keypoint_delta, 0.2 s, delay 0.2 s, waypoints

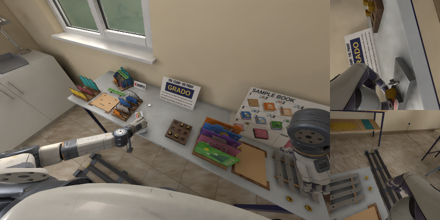R 467 420 97, 31 92 25, 34 14 -93, 96, tips 15 -12 123, 21 106 124, 4 106 125, -13 107 122, -28 104 102. L -168 630 423, -26 57 78, -95 0 -32, 6, tips 15 -32 124, 15 -61 125, 6 -45 63, -10 -42 56, -22 -41 51. Base. Head 10 50. Camera 1427, 0 77 64, 100 0 0

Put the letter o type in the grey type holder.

R500500500 L499505505505500500493501496t501484495i502516494m500500500r500500500l501501501 B500500500 E499500
